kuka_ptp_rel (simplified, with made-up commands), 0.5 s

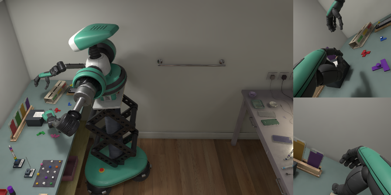R joints 24 39 -33 127 11 -65 53, 510 -100 174, 33 24 -91, 94 1 34, 54, tips 15 13 124, 21 81 125, 4 82 126, -13 82 121, -27 84 109. L joints 61 83 -100 126 49 9 7, 369 145 75, 29 -41 -87, -50 71 -50, 0, tips 33 -78 94, 29 -110 121, 5 -40 64, -10 -37 58, -22 -37 54. Torso joints 255. Base. Camera -362 1464 1322, 4 -79 -61, -100 -5 0

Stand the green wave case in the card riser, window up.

R: PTP_REL {A1 15.71, A2 -12.04, A3 -2.71, A4 -20.56, A5 23.94, A6 0.26, A7 -11.20}
R: GRIP(53.8)
L: PTP_REL {A1 0.12, A2 0.15, A3 -0.16, A4 0.09, A5 -0.23, A6 0.08, A7 0.18}
